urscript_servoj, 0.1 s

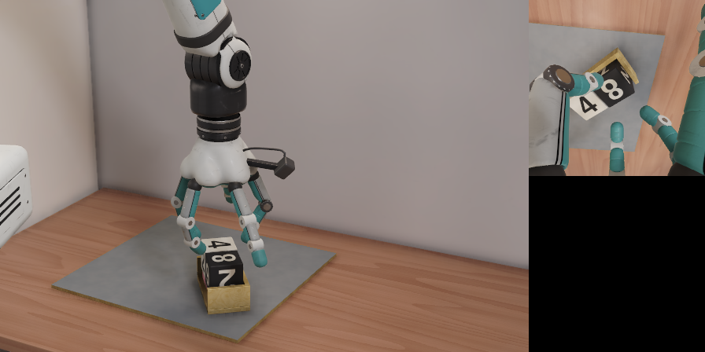R joints 32 39 112 1 29 -140, 475 -255 114, 1 0 -100, -30 95 0, 60, tips 0 -38 147, 110 -36 131, 22 31 147, -22 31 147, -111 -36 131. Torso joints 764. Base. Camera -652 -427 618, 94 9 -34, 10 -100 1
servoj([0.5564, 0.6817, 1.9495, 0.0202, 0.5024, -2.4498])
rq_move(158)
set_thumb([0.000, -0.038, 0.147])
set_index([0.110, -0.036, 0.131])
set_middle([0.022, 0.031, 0.147])
set_ring([-0.022, 0.031, 0.147])
set_little([-0.111, -0.036, 0.131])
set_torso([0.764])
set_base([0.000, 0.000, 0.0000])

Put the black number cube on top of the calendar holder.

servoj([0.5586, 0.5589, 2.0302, 0.0185, 0.5479, -2.4507])
set_thumb([0.000, -0.038, 0.146])
set_index([0.112, -0.037, 0.130])
set_ring([-0.023, 0.031, 0.147])
set_little([-0.113, -0.037, 0.129])
set_base([0.000, 0.000, 0.0001])
